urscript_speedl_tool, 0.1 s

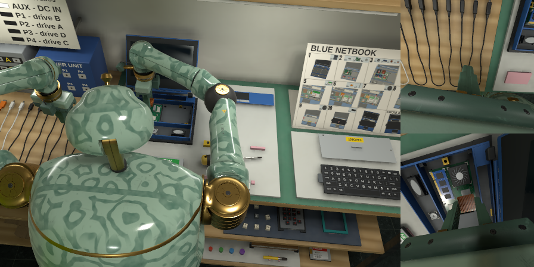R -155 939 845, 0 100 0, 9 0 100, 31. L -401 874 700, 1 100 6, 97 0 -25, 0. Base. Camera 1842, 3 80 60, 100 -3 0

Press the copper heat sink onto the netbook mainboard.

speedl(in_tool([0.011, 0.001, 0.054, 0.00, 0.00, 0.00]), a=5) # right
rq_move(255) # right
speedl(in_tool([0.000, 0.000, 0.000, 0.00, 0.00, 0.00]), a=5) # left
rq_move(255) # left
set_base([0.000, 0.000, 0.00])
